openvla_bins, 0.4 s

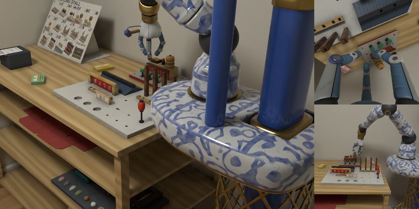R -25 -200 1528, 1 76 66, 12 -65 75, 31, tips 0 -24 147, 21 12 147, -21 12 147. Base. Camera 647, 1 -90 -43

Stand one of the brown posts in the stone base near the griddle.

124 127 113 137 172 145 56 128 128 128 128 128 128 128 128 128 128 128 128
